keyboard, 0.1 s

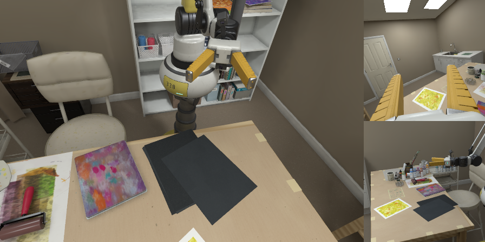R 95 255 380, -20 2 -98, -98 4 20, 111. Camera 685, 3 71 70, 100 -4 0

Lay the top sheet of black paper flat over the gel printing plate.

> d20 f2 s16 q6 j1
